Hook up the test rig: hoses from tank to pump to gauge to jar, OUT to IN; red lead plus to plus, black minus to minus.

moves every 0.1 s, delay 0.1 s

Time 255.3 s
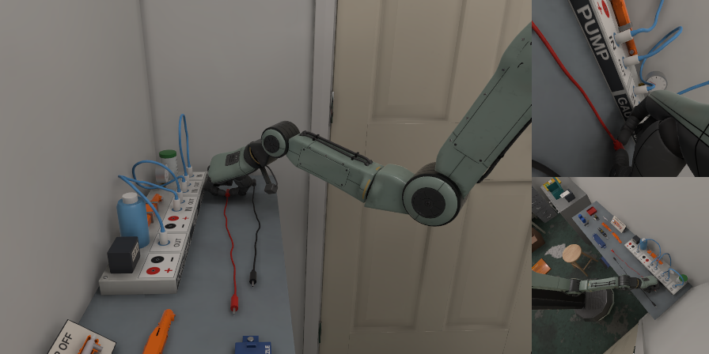C522 R473614509495581558400491504000t521543629i525569631m508553576r487551568e576581430

R502490500t503505498i500494497
R502493501
R501497501t502506497
Ri501495497
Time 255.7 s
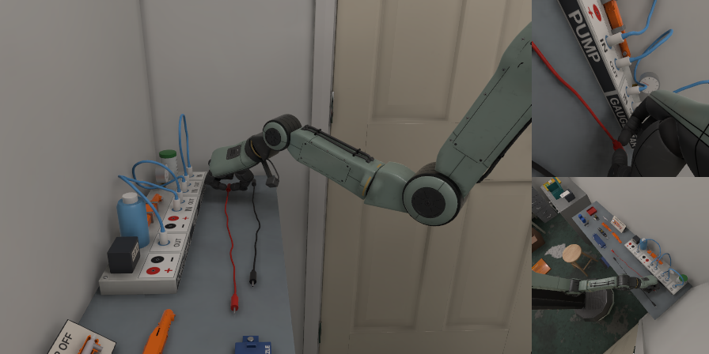C522 R473611510495581558400491504000t522542629i524568631m508554575r487552567e576580431

hold
hold
R500488499
R500478499499501502500
R499476499496505506500i501494497r500500501
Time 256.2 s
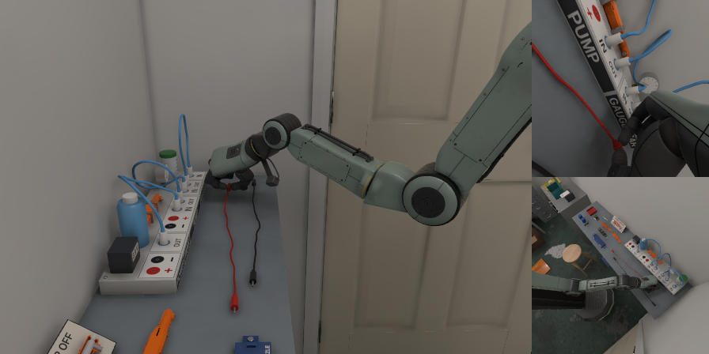C522 R473608509494581558401490504000t523542629i524569631m508555575r487552567e576580431

R500480499494509509500t500506497i501495498
R499481498493511511500
R499481496492512512500t500507496i501494497
R499482494492511512500t501508496i501492496
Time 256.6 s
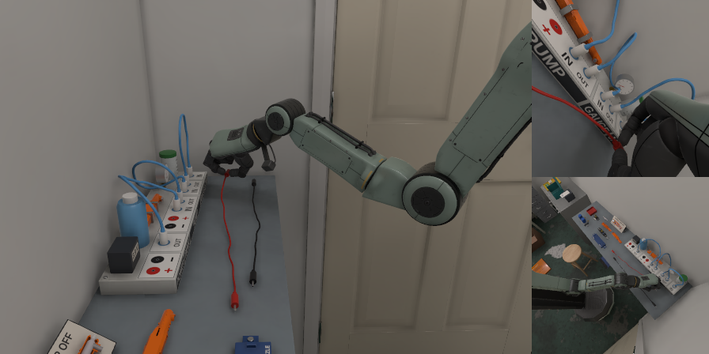C522 R473599508490585552405477519000t522542629i524569631m508555575r487552568e576581430

R498484493493511512500t502509495i502491495
R497485491493511512500t502511494i502490494
R497486489493511511500t502512494i502489494
R496488487493511511500t502512493i502488493
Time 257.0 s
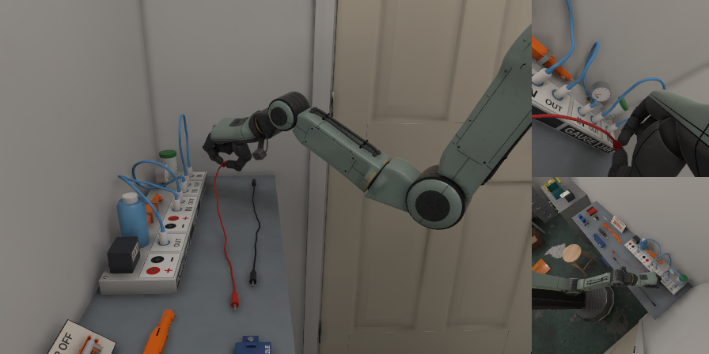C522 R471592504482588544415464538000t522542629i524569631m508555575r487552568e577582428

R496489486493512512500
R496491485492512512500
R495492485492511511500
R494494484493511511500
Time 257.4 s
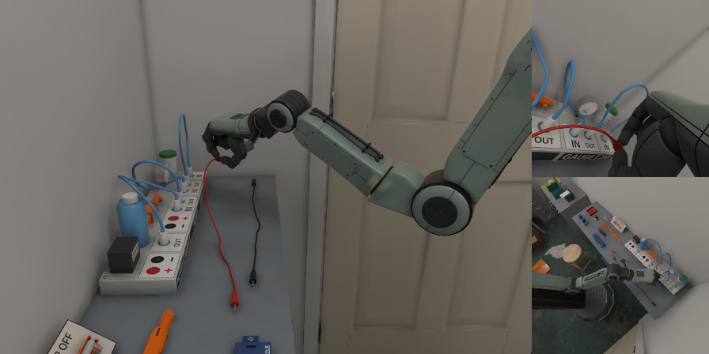C522 R469587498473589537431455557000t522542629i524569631m508555575r487552568e578583424

R495495483493511512500
R495495483493511512500
R495496483492511511500
R494497483492511511500
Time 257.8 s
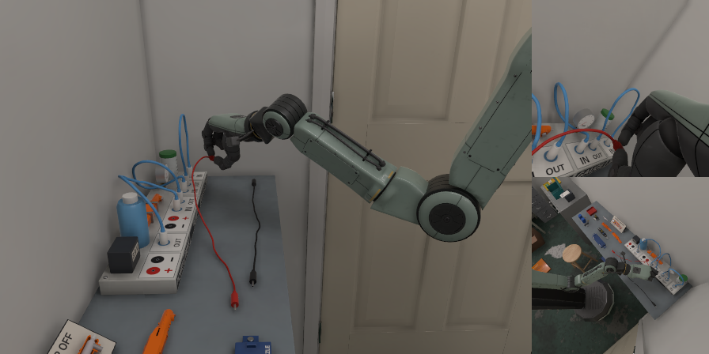C522 R466585490463587533451452572000t522542629i524569631m508555575r487552568e579583420

R494498483492512512500
R494498482493512512500
R494499482493511511500
R494500482492511511500
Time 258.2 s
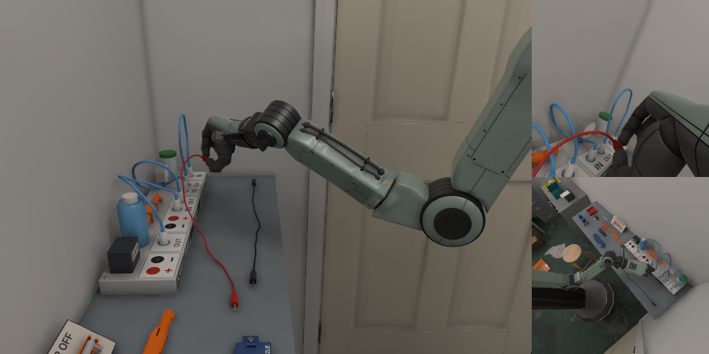C522 R463583482453583531473454585000t522542629i524569631m508555575r487552568e578583417

R494501483492511511500
R493501483492511511500
R493502482492511511500
R493503482492512511500
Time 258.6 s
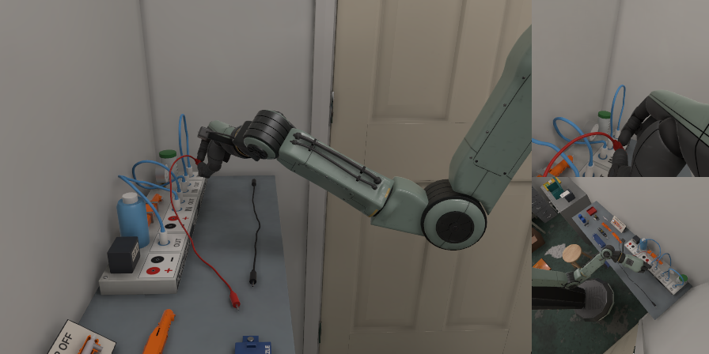C522 R460583474444578530496462592000t522542629i524569631m508555575r487552568e576583414

R492505483492512512500
R491507484492511512500
R491508485492511511500
R491509486492511511500
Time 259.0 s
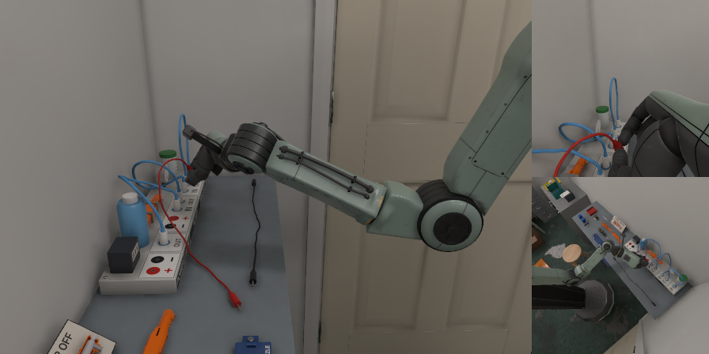C522 R456586467436570532519474595000t522542629i524569631m508555575r487552568e571581411

R490512488492511511500t501511494i502490494
R489514491492511511500t501513493i502488493
R490516495492511511500t501509495i502492495r500500499
R490517497493510511500t501507496i501493496
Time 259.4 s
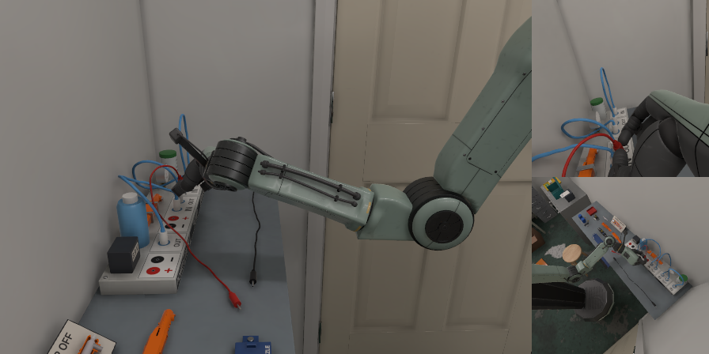C522 R452591462430562535538491592000t521542629i524569631m508555575r487552568e566579409

R490518500493509509500t501506497i501494497
R490519502496505505500i501495497
R491517504499502502500t501507497i501494497
R495510503t502508496i502492496
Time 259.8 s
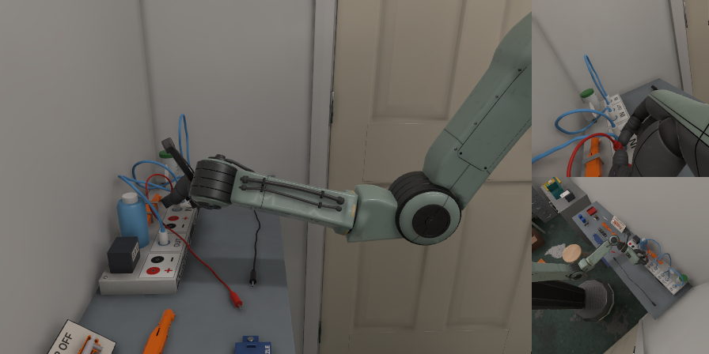C522 R447599463427557539548502587000t521542629i524569631m508555575r487552567e561577409

Rt502509495i502491495r500500501
Rt501508496i501492496
Rt501505497i500495497
hold
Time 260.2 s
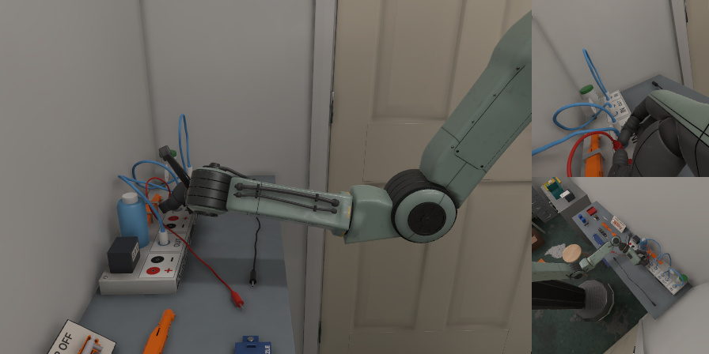C522 R446600463427557539549502587000t521542628i524569631m508555575r487552568e561576409

Ri501495497
hold
R500502498500499500500
R500504497
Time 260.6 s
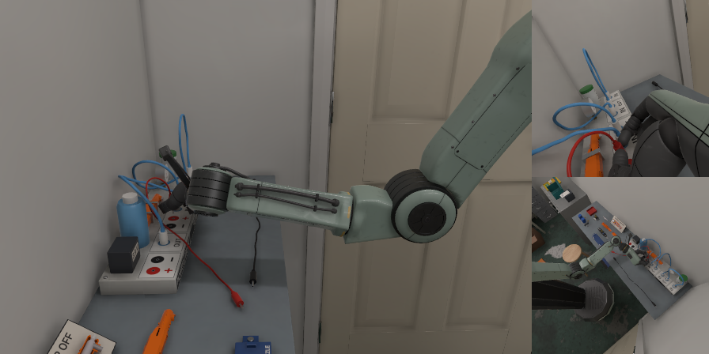C522 R446600463427557539548502587001t522542628i524569631m508555575r487552568e561577409

R500505498
R500504499
R500504500
R500503500
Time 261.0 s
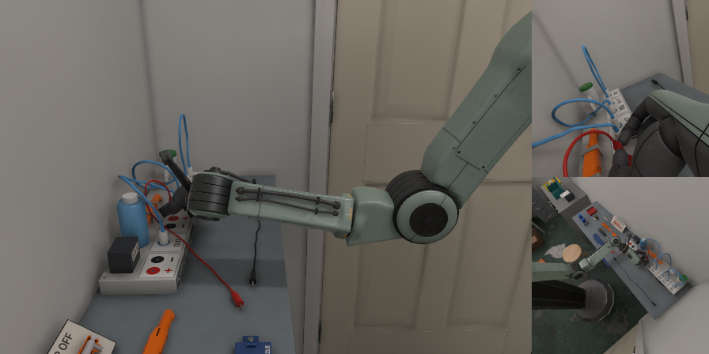C522 R446603462427557538548502588001t522542628i524569631m508555575r487552568e561577409

R500503500
R500504500
hold
hold
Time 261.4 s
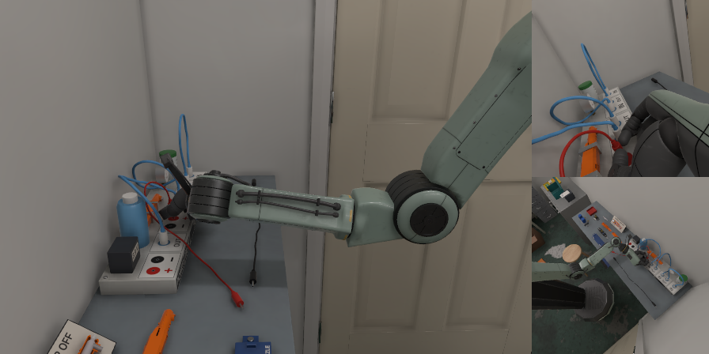C522 R446604462427557538548502588000t522543628i524568630m508555575r487552568e561577409

hold
Rt500506498i501494498m500499501r500499500
Rt501510496i502490496
Rt501511495i502489494
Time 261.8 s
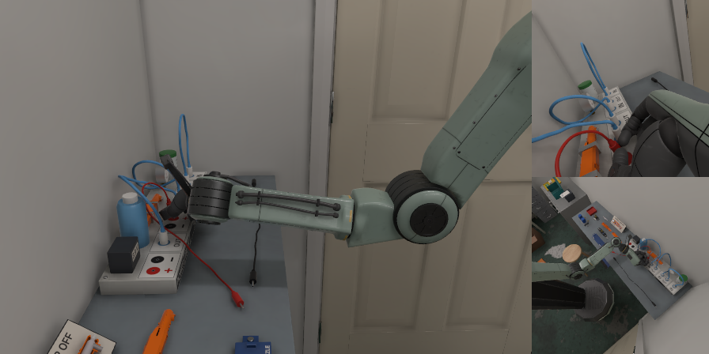C522 R446604462427557538548502588000t522543628i524568631m508554576r487552568e561577409

Rt501512494i502488493
R500501500t502514493i503485492
R499503499t502516491i504483489
R499503499t502519490i504481488
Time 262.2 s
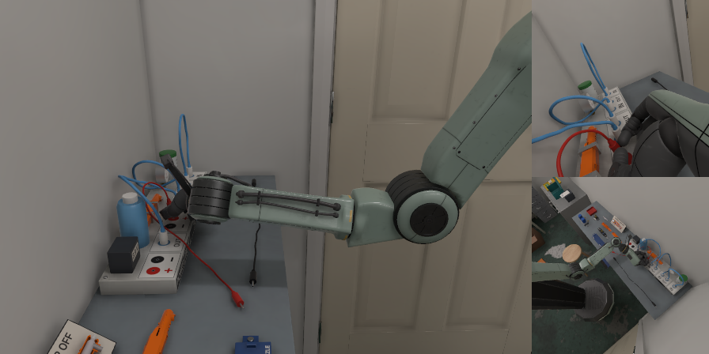C522 R446604463427557538548502588000t522545628i524567631m508554576r487551568e561577409

R500503500t503517491i504484490m500501500
Rt503519489i504482488
R500502501t504520488i505480487
R500501500t504521487i505479486
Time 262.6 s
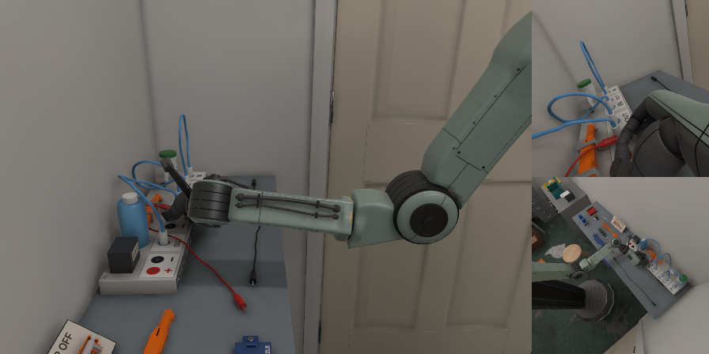C522 R446605462427557538548502588000t522550626i525562629m508554576r487551568e561577409

hold
Rt504522486i505479485
Rt503519488i504482487m500501497r500501498
R501500500t503516490i504485489m500500498r500501497
R505498498t502509493i502491493m500499501r500499500
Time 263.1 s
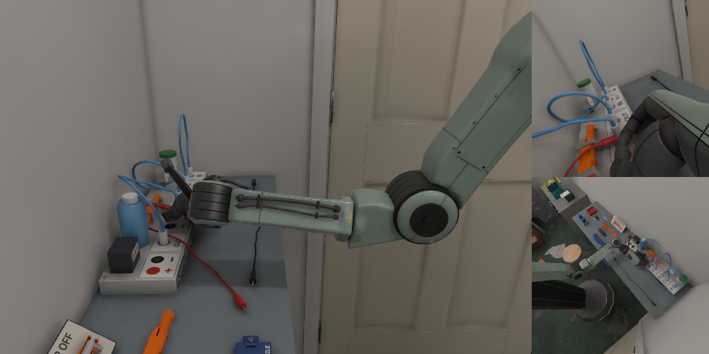C522 R446606462427557538548502588000t522550627i525562630m508555574r487552567e561577409

R510496494t500496498i500505498m500499505r500498506
R516493491t499485501i498516501m500498509r500497510
R522491490t500484503i498517502m500497511
R525489491t500488503m500499509r500499507
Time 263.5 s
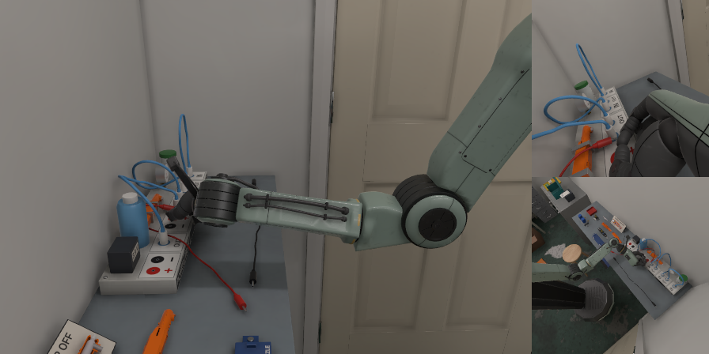C522 R452603459427557538548502588002t522541627i525572629m508553581r487549573e568580408

R526487492t500496501i499504501m500501506r500499505
R522489494500499500500i499500500r500500504
R516493495501498500500t500501500
R512496494501495499500i500499500
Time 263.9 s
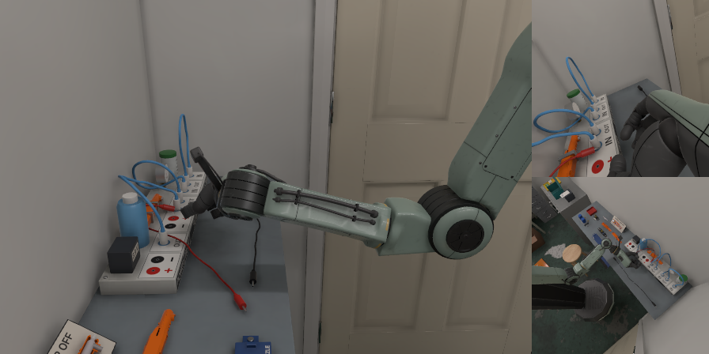C522 R462598456427557537547502588013t522534628i523579631m508553589r487548580e577584407

R511497493501493499500t500501500i500499500
R511498492502490498500t500501500i500499500
R510499490503488498500t500501500i500499500
R509501488503485498500t500502500i500499500
